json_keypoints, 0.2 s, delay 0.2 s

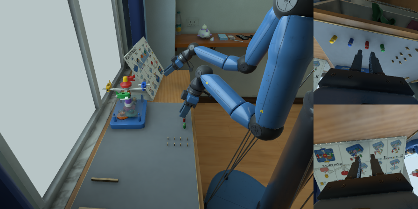R 647 -237 968, 68 33 -66, -44 90 0, 30. L 404 82 930, 34 15 -93, -38 92 0, 24. Base. Camera 132 819 1502, 41 -73 -55, -88 -47 -4
{"right": {"points": [565.7, -276.7, 1046.8, 657.8, -259.0, 967.9, 635.7, -214.5, 967.8]}, "left": {"points": [363.0, 64.7, 1041.4, 396.0, 102.3, 930.2, 412.7, 62.1, 930.1]}, "base": [0.0, 0.0, 0.000]}

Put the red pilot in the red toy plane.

{"right": {"points": [565.8, -276.7, 1046.8, 657.9, -258.9, 967.8, 635.8, -214.5, 967.8]}, "left": {"points": [363.5, 65.3, 1018.1, 401.1, 92.0, 906.8, 408.8, 73.5, 906.8]}, "base": [0.0, -0.2, 0.000]}
